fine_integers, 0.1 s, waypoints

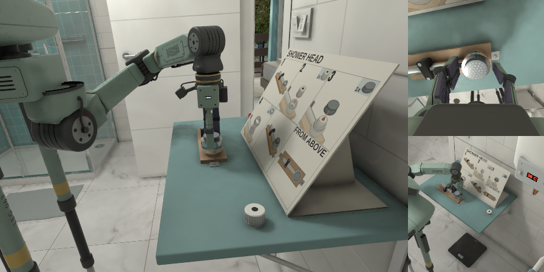R 592 -18 60, 0 0 -100, -25 -97 0, 72. Camera 483 -644 327, 13 92 -38, 98 -17 -6
59175,-1755,5953,31146,-3949,-36,7172

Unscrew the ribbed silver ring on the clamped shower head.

59163,-1750,5969,31140,-3966,-37,3168
